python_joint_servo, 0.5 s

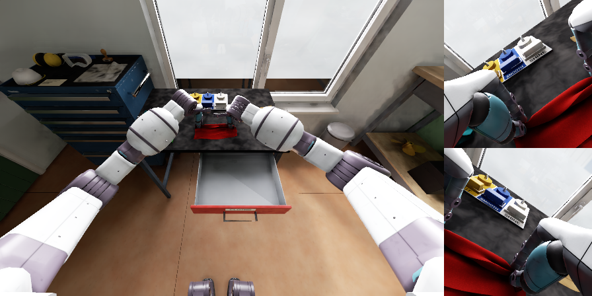R joints 76 28 -63 92 21 -71 58, 839 -50 826, 10 0 -100, 100 0 10, 0, tips 22 45 154, 30 65 155, 6 62 155. L joints 67 28 -44 91 25 -75 40, 839 133 827, 0 0 -100, -100 1 0, 0, tips 22 -48 154, 31 -65 155, 6 -63 154. Torso joints 466. Base. Head 0 52. Camera 198 0 1418, 62 0 -79, 0 -100 0
right.servo_j([1.327, 0.491, -1.107, 1.598, 0.374, -1.241, 1.013])
right.gripper.move(0.000)
right.move_thumb(0.022, 0.045, 0.154)
right.move_index(0.030, 0.065, 0.155)
right.move_middle(0.006, 0.062, 0.155)
left.servo_j([1.163, 0.491, -0.774, 1.586, 0.430, -1.312, 0.691])
left.gripper.move(0.000)
left.move_thumb(0.022, -0.048, 0.154)
left.move_index(0.031, -0.065, 0.155)
left.move_middle(0.006, -0.063, 0.154)
torso.move(0.466)
base.move(0.000, 0.000, 0.000)
head.move(0.000, 0.907)

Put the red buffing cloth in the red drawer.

right.servo_j([1.323, 0.491, -1.109, 1.597, 0.361, -1.232, 1.018])
right.move_thumb(0.023, 0.057, 0.150)
right.move_index(0.030, 0.057, 0.152)
right.move_middle(0.006, 0.059, 0.153)
left.servo_j([1.163, 0.490, -0.774, 1.584, 0.429, -1.312, 0.691])
left.move_thumb(0.022, -0.061, 0.149)
left.move_index(0.029, -0.053, 0.151)
left.move_middle(0.006, -0.060, 0.152)
